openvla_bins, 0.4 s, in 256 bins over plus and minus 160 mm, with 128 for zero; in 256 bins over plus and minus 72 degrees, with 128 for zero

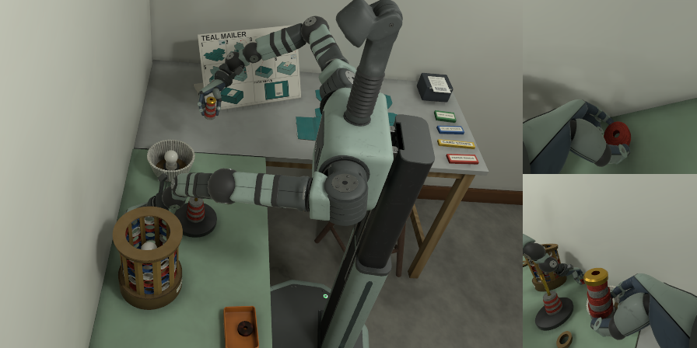R -173 -206 1792, 5 100 -7, -98 4 -20, 21, tips 12 16 105, 13 61 105, 5 37 53, -8 36 47. L -396 137 1689, -29 33 90, 90 -23 37, 24, tips 13 -15 104, 13 -65 105, 5 -37 58, -8 -34 52. Base. Camera 1368, 11 -70 -70

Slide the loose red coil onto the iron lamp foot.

128 128 128 128 128 128 17 128 128 128 128 128 128 128 128 128 128 128 128 156 85 86 128 128 128 29 128 128 128 128 128 128 128 128 125 128 127 125 128 128 128
